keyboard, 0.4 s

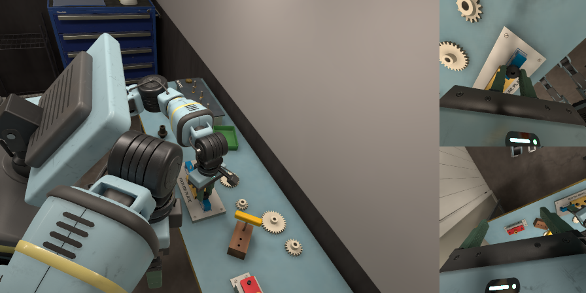R -60 467 243, 0 100 0, -19 0 98, 110. L 34 719 559, -1 100 1, -72 0 -70, 27. Base. Camera 777, 8 67 74, 99 -11 0

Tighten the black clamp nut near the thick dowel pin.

L> w1 e31 x6
